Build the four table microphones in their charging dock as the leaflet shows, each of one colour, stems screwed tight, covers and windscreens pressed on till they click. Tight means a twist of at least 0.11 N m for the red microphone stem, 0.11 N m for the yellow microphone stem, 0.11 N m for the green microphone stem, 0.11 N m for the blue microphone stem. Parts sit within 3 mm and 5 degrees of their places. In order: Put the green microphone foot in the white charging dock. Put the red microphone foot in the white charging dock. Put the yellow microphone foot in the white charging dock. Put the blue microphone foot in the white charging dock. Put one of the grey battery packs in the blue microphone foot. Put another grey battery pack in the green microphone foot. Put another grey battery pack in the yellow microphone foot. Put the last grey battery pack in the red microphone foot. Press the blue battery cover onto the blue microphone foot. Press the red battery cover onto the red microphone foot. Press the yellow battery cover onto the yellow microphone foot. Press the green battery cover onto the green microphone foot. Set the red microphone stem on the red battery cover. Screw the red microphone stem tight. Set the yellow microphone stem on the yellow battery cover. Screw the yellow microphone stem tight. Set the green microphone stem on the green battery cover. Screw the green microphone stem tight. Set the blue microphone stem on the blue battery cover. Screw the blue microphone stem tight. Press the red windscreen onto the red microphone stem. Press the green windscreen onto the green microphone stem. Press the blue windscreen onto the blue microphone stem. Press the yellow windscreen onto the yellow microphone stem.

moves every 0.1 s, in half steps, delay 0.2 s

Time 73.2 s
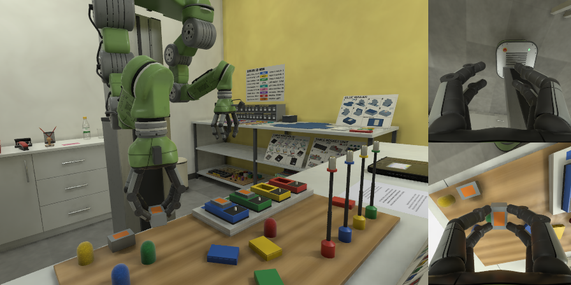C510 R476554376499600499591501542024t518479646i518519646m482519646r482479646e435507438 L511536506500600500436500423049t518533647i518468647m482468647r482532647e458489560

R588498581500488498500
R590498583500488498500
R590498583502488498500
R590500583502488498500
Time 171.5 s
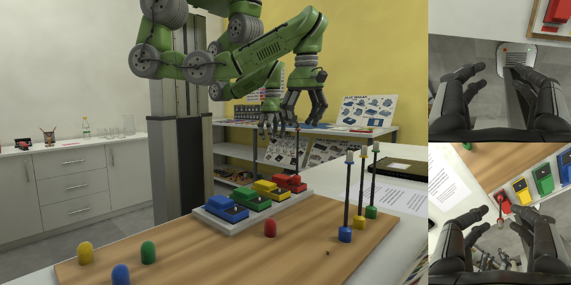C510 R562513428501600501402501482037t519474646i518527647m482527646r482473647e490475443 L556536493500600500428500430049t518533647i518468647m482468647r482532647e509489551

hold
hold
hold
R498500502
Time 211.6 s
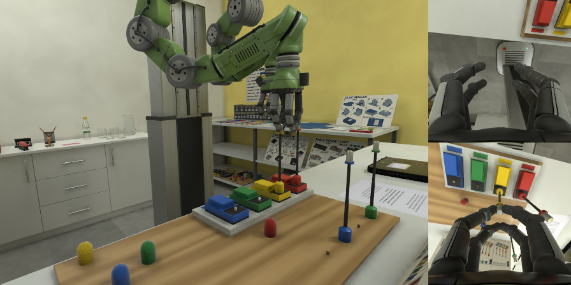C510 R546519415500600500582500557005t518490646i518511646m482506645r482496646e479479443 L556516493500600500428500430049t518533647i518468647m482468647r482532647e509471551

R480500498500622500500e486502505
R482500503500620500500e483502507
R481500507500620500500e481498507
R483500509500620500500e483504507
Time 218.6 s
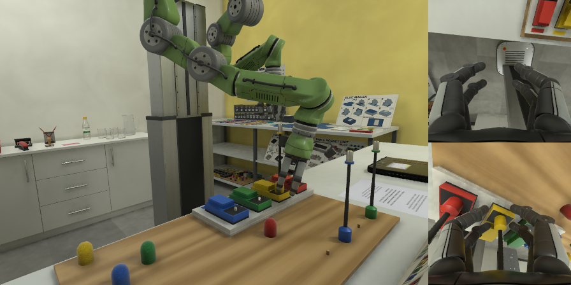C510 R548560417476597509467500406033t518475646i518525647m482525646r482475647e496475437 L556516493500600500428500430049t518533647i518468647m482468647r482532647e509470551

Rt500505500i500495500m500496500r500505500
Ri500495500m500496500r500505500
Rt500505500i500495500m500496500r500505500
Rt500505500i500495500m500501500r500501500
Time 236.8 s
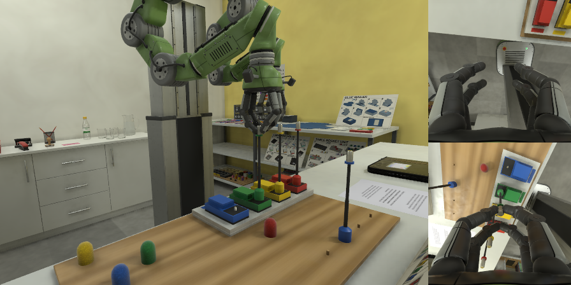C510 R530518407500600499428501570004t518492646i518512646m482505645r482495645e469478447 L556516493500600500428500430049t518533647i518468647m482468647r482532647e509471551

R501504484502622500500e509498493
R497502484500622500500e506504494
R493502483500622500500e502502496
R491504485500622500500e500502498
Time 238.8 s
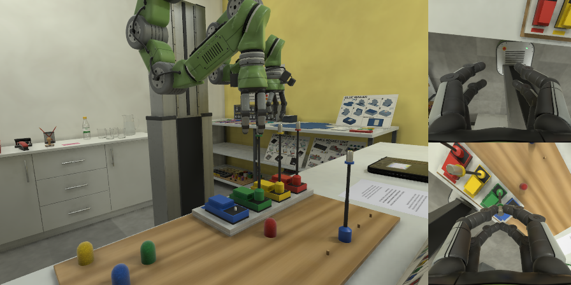C510 R523518405501600499486499401004t518492646i518512646m482505645r482495645e466483449 L556516493500600500428500430049t518533647i518468647m482468647r482532647e509470551

Rt500516493i499475488m500478488r500522488
Rt500505498i500491497m500492497r500508497
R498502500502494500500t500499500i500501500m500501500r500499500
R496502498502486500500m500501500
R496502496500472502500t500499499i500502499m500502499r500499499
R497502490500436502500t500498499m500502499r500498499
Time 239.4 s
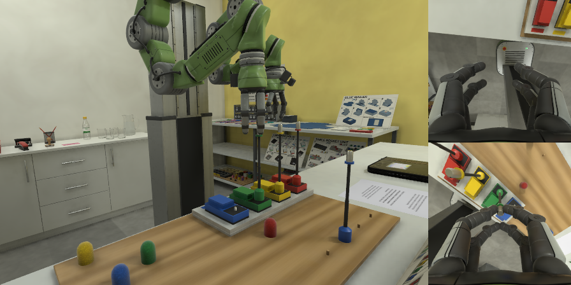C510 R523518405501600500490500400008t518490646i518514646m482507646r482493646e466482449 L556516493500600500428500430049t518533647i518468647m482468647r482532647e509470551

R501500484500402500500t500494500i500505500m500507500r500493500
R504500480500382500500t500493501i500506501m500508501r500492501
R507498483498378500500t500495501i500504501m500507501r500493501
R511500487500378500500t500499501i500500501r500495501
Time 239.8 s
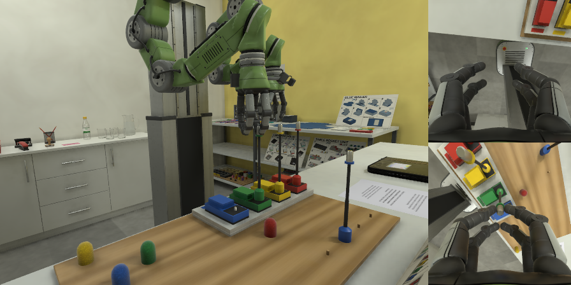C510 R523518403500600500539500408015t518486646i518517646m482511645r482490645e467480448 L556516493500600500428500430049t518533647i518468647m482468647r482532647e509470551

R515498489500378500500i500497500m500502500e506474494 Le500502500
R517500493500380500500
R516500497500380498500m500501500
R518500501500378498500
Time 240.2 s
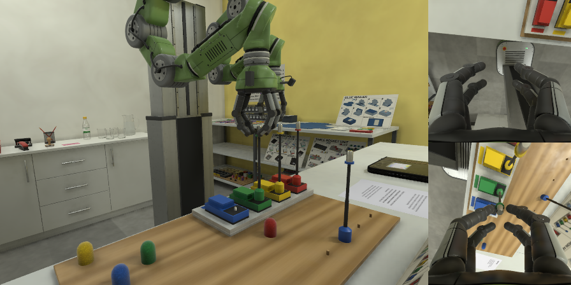C510 R525518400499600500595501470019t518483647i518518647m482516646r482484646e468475446 L556516493500600500428500430049t518533647i518468647m482468647r482532647e509470551

R518498505498378500500
R515498509498378500500
R513500513500378500500
R511498515500380500500
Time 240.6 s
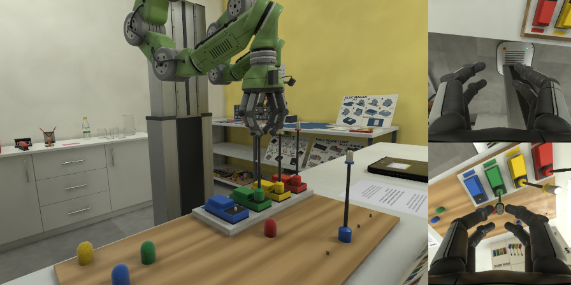C510 R530519400500600500578500562017t518483647i518517647m482517646r482483646e470471446 L556516493500600500428500430049t518533647i518468647m482468647r482532647e509470551

R507500519500380500500
R503500518500378500500
R498500520500378500500
R495498520500378500500e487494509
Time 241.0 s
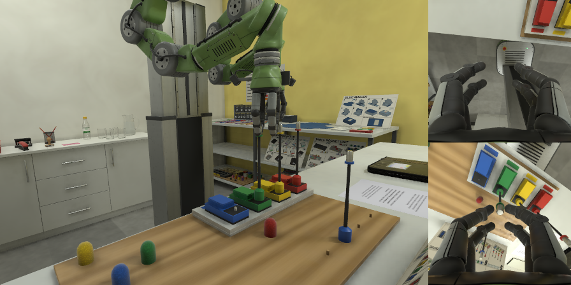C510 R531519403499600500514500599017t518483647i518517647m482517646r482483646e469468447 L556516493500600500428500430049t518533647i518468647m482468647r482532647e509470551

R491498517500380500500e485502509
R489500515500378500500e485504509
R485500511500378500500e485500509
R483500509500380500500e485500509
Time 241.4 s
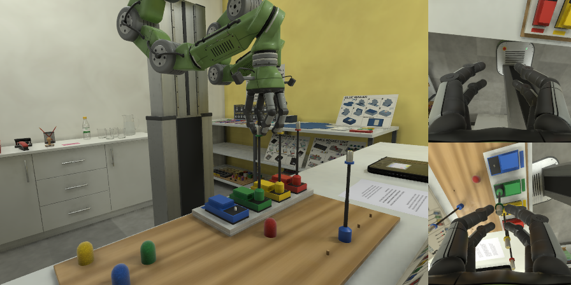C510 R530518407500600500434500575017t518483647i518517647m482517646r482483646e466467449 L556516493500600500428500430049t518533647i518468647m482468647r482532647e509470551

R482498505500380500500e485500509
R480500500500378500500e487502509
R480500496500378500500e489502507
R483500493500378500500e492500505
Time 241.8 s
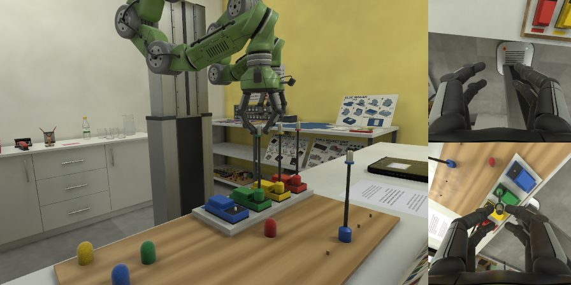C510 R527518409500600500400500498017t518483647i518517647m482517646r482483646e463467451 L556516493500600500428500430049t518533647i518468647m482468647r482532647e509470551

R485500491500378500500e496500504
R487500487500378500500e498498502
R489500485500386502500e502500500
R495500490500426500500
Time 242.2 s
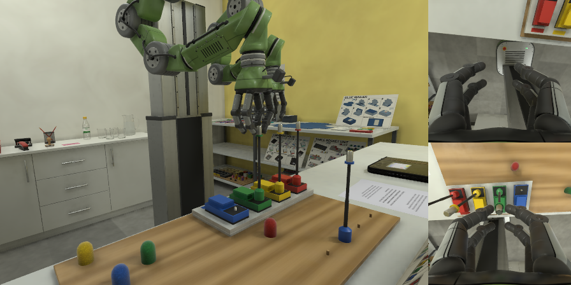C510 R523519407500600500446500416017t518483647i518517647m482517646r482483646e462467452 L556516493500600500428500430049t518533647i518468647m482468647r482532647e509470551

R498500496500470500500
hold
hold
R500498500500502500500t500504499i500497500m500498500r500502500
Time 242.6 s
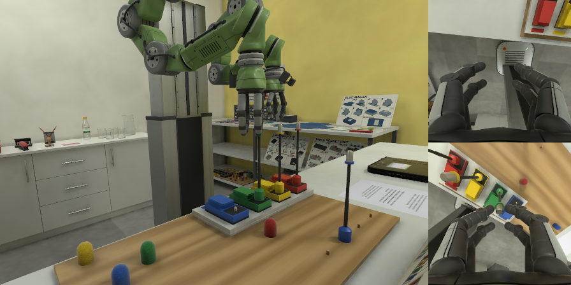C510 R522518405500600500476500403017t518483647i518517647m482517646r482483646e462467452 L556516493500600500428500430049t518533647i518468647m482468647r482532647e509470551

R502496500500504500500t500506499i500495500m500496500r500505500
hold
Rt500505500i500495500m500496500r500505500
Rt500499500i500499500m500496500r500505500
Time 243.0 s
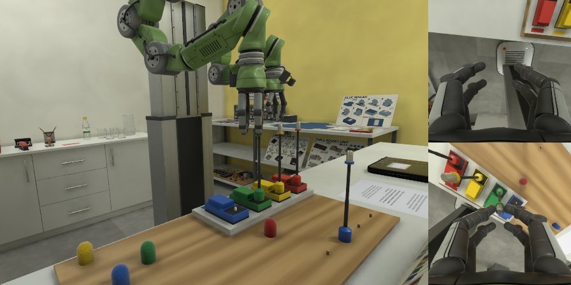C510 R523518405500600500474500403010t518488647i518514647m482514646r482487647e462467451 L556516493500600500428500430049t518533647i518468647m482468647r482532647e509470551

Rm500496500r500505500
Rm500496500r500505500
Rm500496500r500505500
Rm500496500
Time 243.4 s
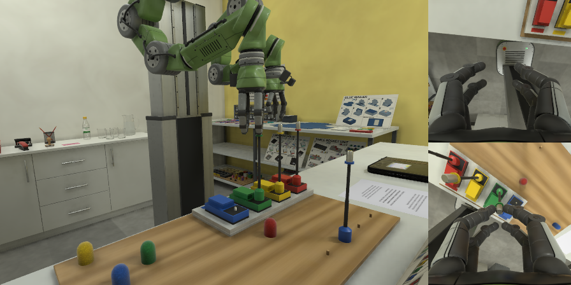C510 R523518405500600500474500403011t518486647i518513647m482510646r482492647e462467451 L556516493500600500428500430049t518533647i518468647m482468647r482532647e509470551

Rm500496500
Rt500508497i500488495m500490495r500511494
Rt500516493i500476489m500479488r500523487
R500500500500504500500t500522488i500468481m500470480r500531479
R500498502500510500500i500469482m500472482
R502498504500524500500t500521489m500471482
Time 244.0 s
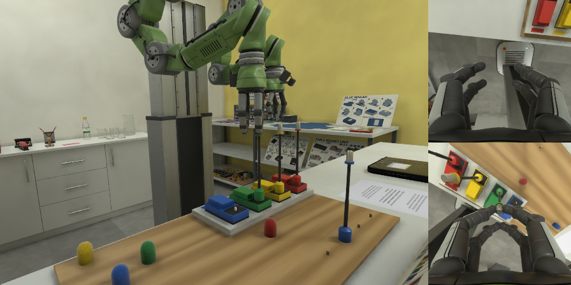C510 R523518405500600500474500403006t518488646i518511646m482506646r482495646e462467451 L556516493500600500428500430049t518533647i518468647m482468647r482532647e509470551

R502498506500544500500r500529481
R505498510500576500500
R511498513500602500500
R513498513500616500500
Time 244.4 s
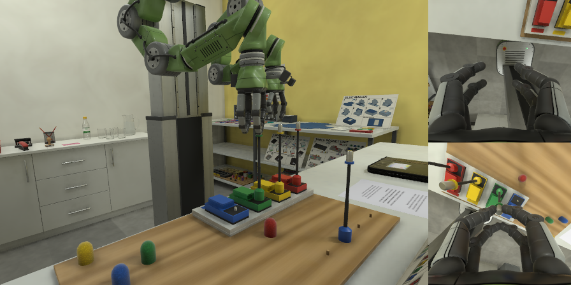C510 R523518406500600500452500412005t518489646i518510646m482506645r482496646e462469451 L556516493500600500428500430049t518533647i518468647m482468647r482532647e509470551

R515498509500618500500
R518498505500620500500
R518498501500620500500
R518498497500620500500
